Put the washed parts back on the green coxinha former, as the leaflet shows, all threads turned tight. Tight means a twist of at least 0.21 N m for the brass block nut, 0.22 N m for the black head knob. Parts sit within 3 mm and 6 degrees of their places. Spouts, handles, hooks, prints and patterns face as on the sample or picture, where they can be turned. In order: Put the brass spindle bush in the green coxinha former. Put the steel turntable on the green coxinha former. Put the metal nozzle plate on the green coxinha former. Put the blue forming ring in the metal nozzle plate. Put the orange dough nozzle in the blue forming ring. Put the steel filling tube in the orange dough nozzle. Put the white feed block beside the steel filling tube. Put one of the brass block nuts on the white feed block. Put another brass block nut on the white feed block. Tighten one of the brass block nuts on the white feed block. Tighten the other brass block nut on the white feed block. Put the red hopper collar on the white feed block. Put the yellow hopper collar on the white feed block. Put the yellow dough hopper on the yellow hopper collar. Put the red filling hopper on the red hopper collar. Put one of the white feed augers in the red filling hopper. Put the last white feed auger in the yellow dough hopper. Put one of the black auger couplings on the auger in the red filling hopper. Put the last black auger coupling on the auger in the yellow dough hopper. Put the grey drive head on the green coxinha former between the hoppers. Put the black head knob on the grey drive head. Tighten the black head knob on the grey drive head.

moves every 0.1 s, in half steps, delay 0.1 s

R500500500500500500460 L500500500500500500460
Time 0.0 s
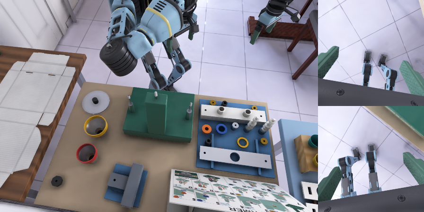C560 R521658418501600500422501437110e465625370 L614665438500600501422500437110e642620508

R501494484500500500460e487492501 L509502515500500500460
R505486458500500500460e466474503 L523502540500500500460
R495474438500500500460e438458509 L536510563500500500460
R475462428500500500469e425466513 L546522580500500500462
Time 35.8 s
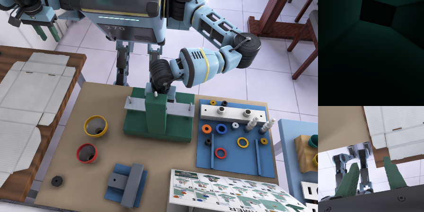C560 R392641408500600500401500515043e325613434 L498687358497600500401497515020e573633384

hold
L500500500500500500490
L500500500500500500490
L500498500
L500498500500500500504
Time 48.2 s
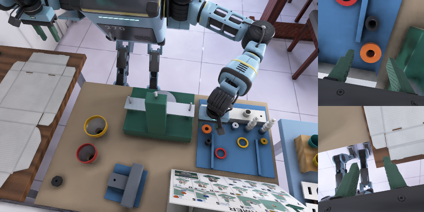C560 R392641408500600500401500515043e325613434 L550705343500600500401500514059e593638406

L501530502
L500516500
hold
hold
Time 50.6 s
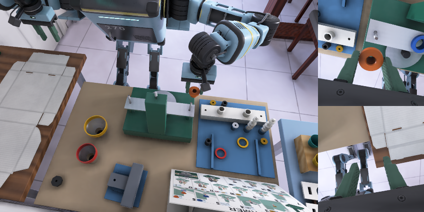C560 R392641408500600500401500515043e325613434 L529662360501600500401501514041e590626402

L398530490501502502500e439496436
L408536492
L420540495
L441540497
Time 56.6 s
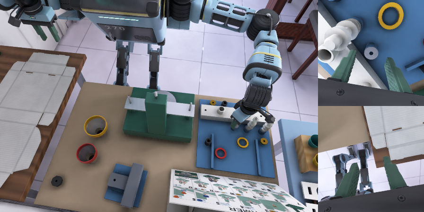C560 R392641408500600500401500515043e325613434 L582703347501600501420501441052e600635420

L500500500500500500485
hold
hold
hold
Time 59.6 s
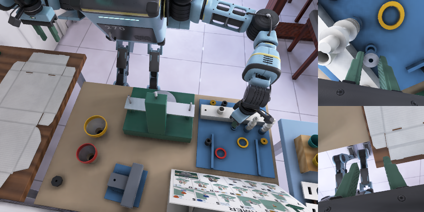C560 R392641408500600500401500515043e325613434 L581703348500600500419500441027e600636421

L435438535500522500500
L427440537501522502500
L424444536501522502500
L420446533502524499500
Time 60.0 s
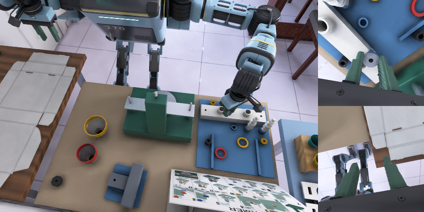C560 R392641408500600500401500515043e325613434 L568690354500600500411500454027e601634424

L418448532502524499500
L413450527501524502500
L411454522501522502500e481486456
L408458516502522499500e476482445
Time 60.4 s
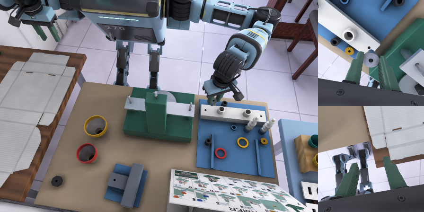C560 R392641408500600500401500515043e325613434 L551678361500600500404500471027e600632420

L406462511500524500500
L406470507500524500500
L402474499501522502500
L400482494501522502500
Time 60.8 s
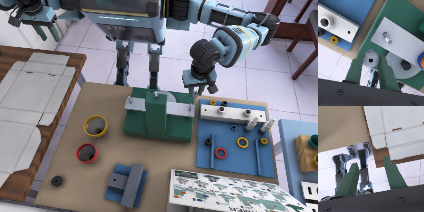C560 R392641408500600500401500515043e325613434 L531670363501600500401501488027e593629406

L399488488500522500500e433486423
L405496485500522500500e433484432
L413502483500520500500
L431512486500518500500
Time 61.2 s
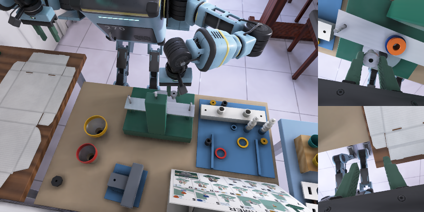C560 R392641408500600500401500515043e325613434 L510668361501600500400501504027e579626390

L450520488500514500500
L470518492499508503500
hold
L500502500500500500500
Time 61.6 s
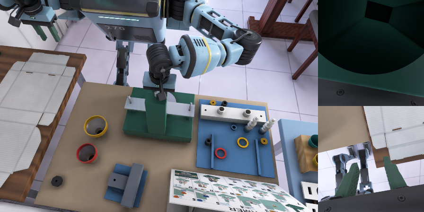C560 R392641408500600500401500515043e325613434 L498671358501600500401501514027e570627383

hold
L500500500
L500502500
L501506497
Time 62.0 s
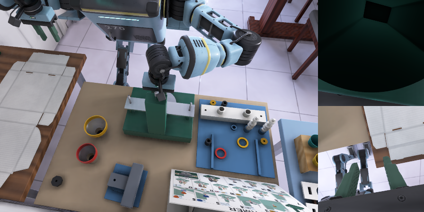C560 R392641408500600500401500515043e325613434 L498671358501600500401501514027e570627382

L501510497
L500510500
L500510500498502501500
L500510500
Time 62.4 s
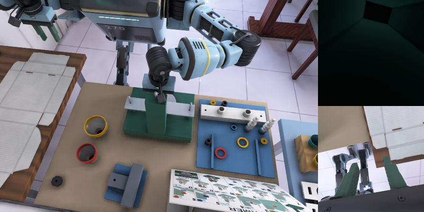C560 R392641408500600500401500515043e325613434 L498673358501600500401501514027e570628382

L500510500500500500500
L500510500
L500510500
L500510500
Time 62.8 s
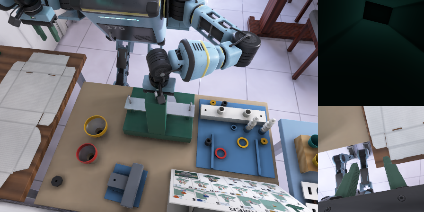C560 R392641408500600500401500515043e325613434 L498675358501600500401501515027e570629383

L500510500
L500510500
L500510500
L500510500
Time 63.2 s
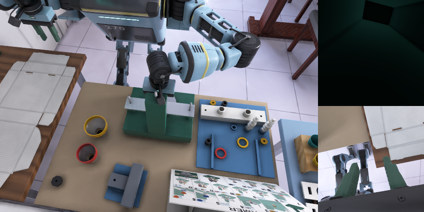C560 R392641408500600500401500515043e325613434 L498678358501600500401501515027e570630383

L500510500
L500510500
L500510500
L500510500
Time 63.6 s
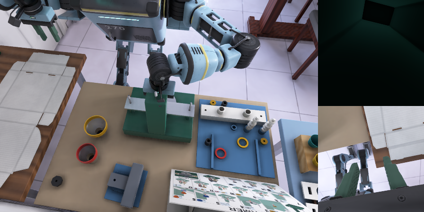C560 R392641408500600500401500515043e325613434 L498680358501600500401501515027e571632383

L500508500
L500500500
hold
hold
hold
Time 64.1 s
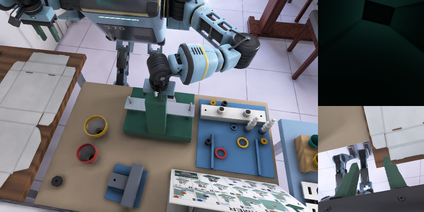C560 R392641408500600500401500515043e325613434 L498680358501600500401501515027e571632383

hold
hold
L500500500500500500526
hold
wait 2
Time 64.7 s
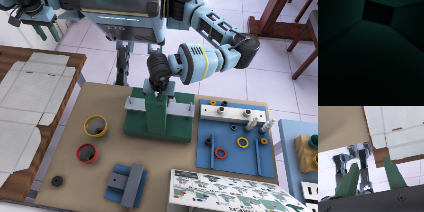C560 R392641408500600500401500515043e325613434 L498680358501600500401501515053e571632383

L500492500
L500470500
L511454504
L541456512
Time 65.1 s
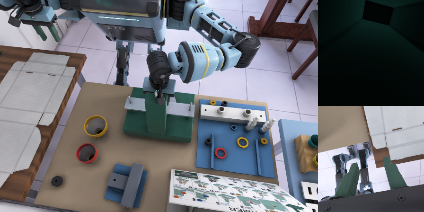C560 R392641408500600500401500515043e325613434 L498676358501600500401501515053e570631383

L571468520
L591482524
L597496523
L601506521
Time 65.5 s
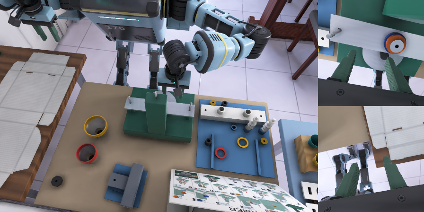C560 R392641408500600500401500515043e325613434 L514670362500600500401500515053e581629391

L602514519
L600520515500498500500
L597526510
L597534503
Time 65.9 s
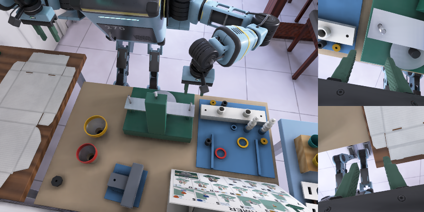C560 R392641408500600500401500515043e325613434 L535673366500600500401500514053e595631409

L596538497
L596538493
L595538491
L593540487502498499500
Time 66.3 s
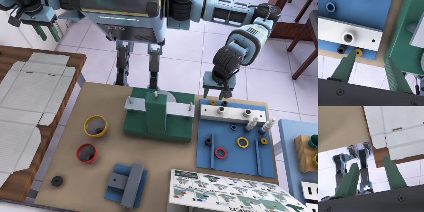C560 R392641408500600500401500515043e325613434 L556681366500600500401500514053e602632425

L591540486
L588540485
L578542488
L559542490
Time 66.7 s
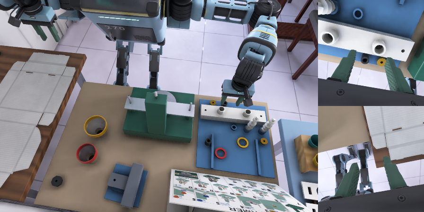C560 R392641408500600500401500515043e325613434 L575690363500600501401499513053e604632433

L539534493
L519518498
L506504499
hold
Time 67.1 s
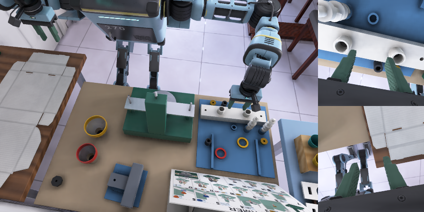C560 R392641408500600500401500515043e325613434 L582696362500600501401499513053e604633435

hold
hold
L497526499
L497552499
L500556500
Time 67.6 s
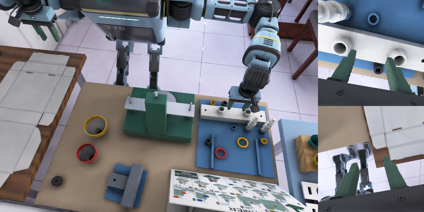C560 R392641408500600500401500515043e325613434 L582699362500600501401500513053e604633435

L500544500
L500524500
hold
hold
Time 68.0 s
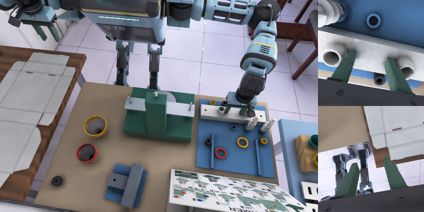C560 R392641408500600500401500515043e325613434 L582707362500600501401500513053e604634433

hold
L500500500500500500514
hold
hold
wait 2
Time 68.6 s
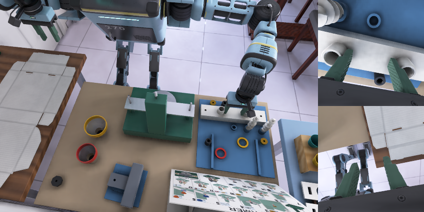C560 R392641408500600500401500515043e325613434 L582707362500600501401500513064e604634433

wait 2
L500498500
L500488500
L500470500
L493444503
L481420511
L466412522
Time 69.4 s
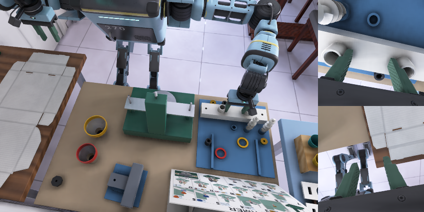C560 R392641408500600500401500515043e325613434 L582702362500600501401500513064e604633434

L451414532
L435420535
L423426534
L417432530
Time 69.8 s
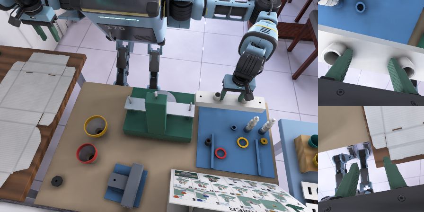C560 R392641408500600500401500515043e325613434 L572684368500600501401500513064e605631437

L413436521
L408440512
L404442503
Re502500499 L401448496e466496410
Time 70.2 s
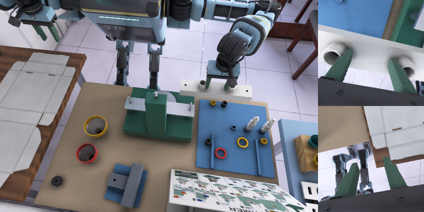C560 R392641408500600500401500515043e325613434 L554671373500600501401500513064e603631429

L399452488e459486402
L398456481498502501500e446486399
L398462475e440490400
L398470471501502502500e428484403
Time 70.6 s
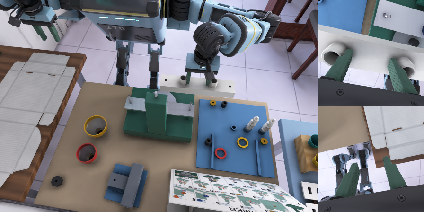C560 R392641408500600500401500515043e325613434 L533661370501600500401501513064e595630409

L399476468e426468413
Re500500500 L401484467e428454430
L408492468e428462441
L425502471
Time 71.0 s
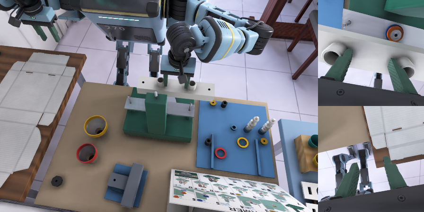C560 R392641408500600500401500515043e325613434 L511657363501600501401500514064e579624390

L445516477500502500500
L466516485
L487506495
hold
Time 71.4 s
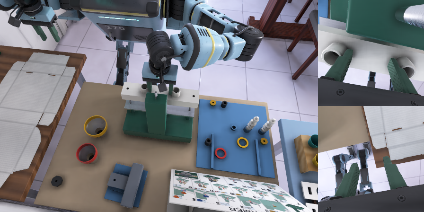C560 R392641408500600500401500515043e325613434 L498659358501600501401501515064e569622382

hold
hold
hold
L500500500
L500504500
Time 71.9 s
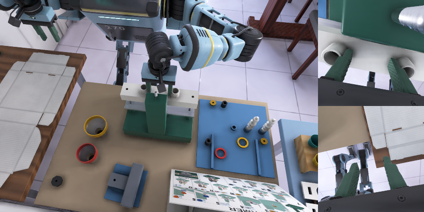C560 R392641408500600500401500515043e325613434 L498659358501600501401500515064e569623382

L500508500
L500508500
L500508500
L500506500
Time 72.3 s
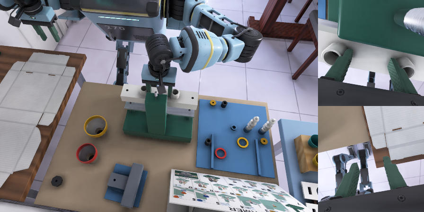C560 R392641408500600500401500515043e325613434 L498661358501600501401500515064e569624382

L500506500
L500508500
L500508500
L501508502
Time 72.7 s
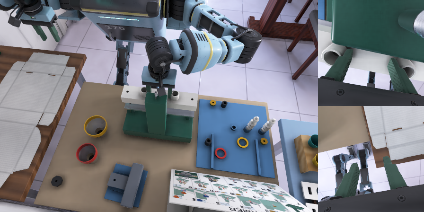C560 R392641408500600500401500515043e325613434 L498664358501600501401500515064e569625382

L501508502
L500508500
L500506500
L500506500
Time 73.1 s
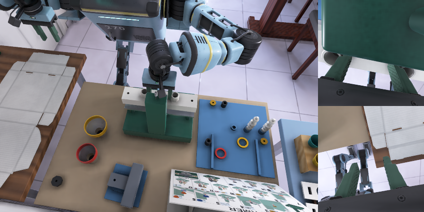C560 R392641408500600500401500515043e325613434 L498666358501600501401500515064e570626382

L500508500
L500508500
L500508500
L500508500
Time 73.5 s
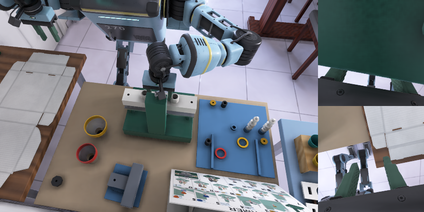C560 R392641408500600500401500515043e325613434 L498669358501600501401500515064e570627382

L501508502
L501508502
L500508500
L500508500
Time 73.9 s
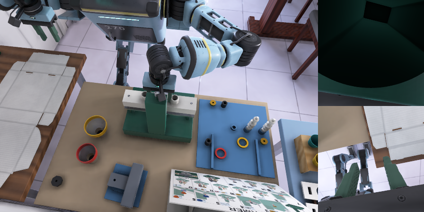C560 R392641408500600500401500515043e325613434 L498671358500600501401500515064e570629383

L500508500
L500500500
hold
L500492500
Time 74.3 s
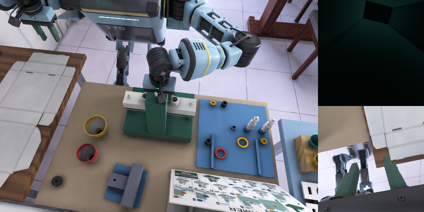C560 R392641408500600500401500515043e325613434 L498673358501600501401500515064e570630383

hold
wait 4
L501494502
hold
L498500501498500501500
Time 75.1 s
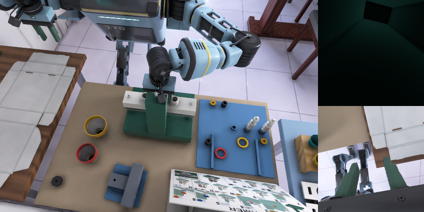C560 R392641408500600500401500515043e325613434 L498673358500600501401500515064e570629383

L498504501
L501506502
L500506500
L500506500
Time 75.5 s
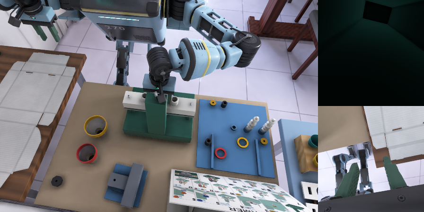C560 R392641408500600500401500515043e325613434 L498674358500600500401500515064e571630383

L500506500
L500506500
L498504501
hold
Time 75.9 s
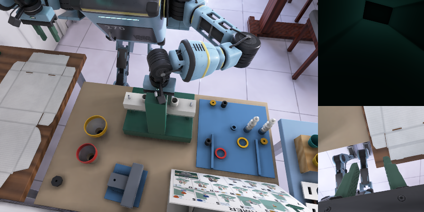C560 R392641408500600500401500515043e325613434 L498675358500600500401500515064e571631383

hold
L500504500500500500490
L500504500500500500490
L500502500500500500490
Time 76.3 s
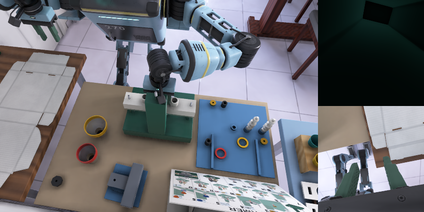C560 R392641408500600500401500515043e325613434 L498676358500600500401500515054e571631383

hold
hold
hold
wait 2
L500472500
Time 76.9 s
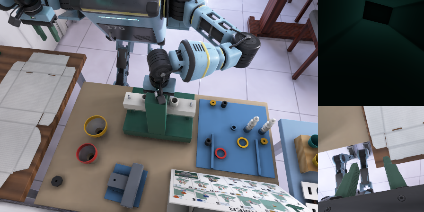C560 R392641408500600500401500515043e325613434 L498676358500600500401500515050e571631383

L504444505500502500503
L531442514500508500500
L563460526500516500500
L586484533500522500500
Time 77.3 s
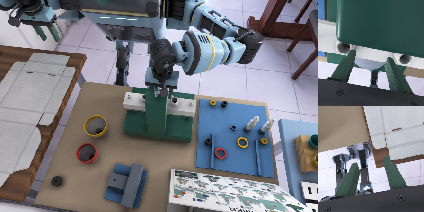C560 R392641408500600500401500515043e325613434 L503666360500600500402500519053e572628384

L597506536500524500500
L597530536502526499500e577514583
L593544534502526499500e568514588
L586558528501524497500
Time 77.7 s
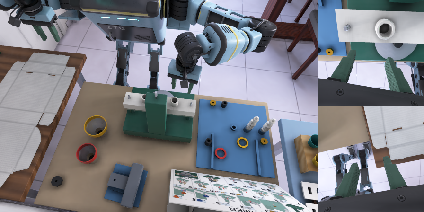C560 R392641408500600500401500515043e325613434 L523669368500600500407500537053e588629400

L583566525499524498500
L580570524500524500500
L577570523500524500500
L576572520500524500500
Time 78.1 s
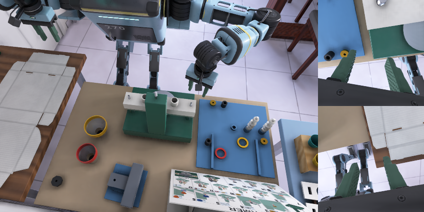C560 R392641408500600500401500515043e325613434 L540683374500600500415500552053e600633419

L577574519500524500500
L575572518499524498500
L569570516499524498500
L554564512500520500500
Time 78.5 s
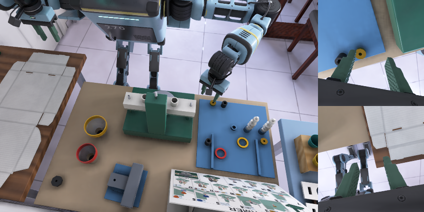C560 R392641408500600500401500515043e325613434 L556699378500600500426500567053e604632435

L537554507500514500500
L517530503500508500500
L507510501
hold
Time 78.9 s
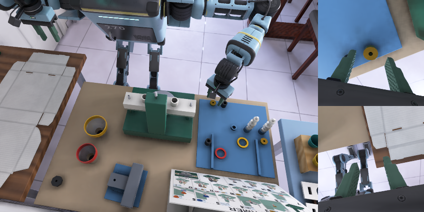C560 R392641408500600500401500515043e325613434 L563708379499600500432499573053e605632440

hold
L498518501500498500492
L498536501
L500540500
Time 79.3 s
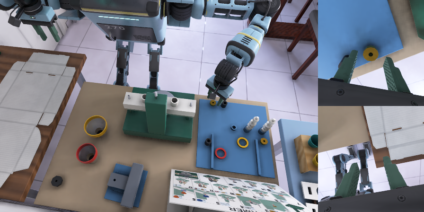C560 R392641408500600500401500515043e325613434 L563711380499600501431499573045e605632440

L499530498
L500518500
hold
hold
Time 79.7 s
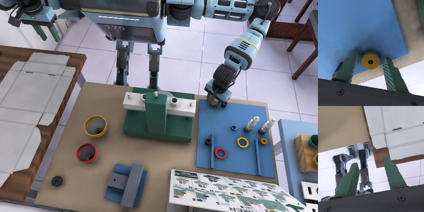C560 R392641408500600500401500515043e325613434 L563716380499600500431499573045e605633438

hold
L500498500500500500460
L500500500500500500460
L500500500500500500463
hold
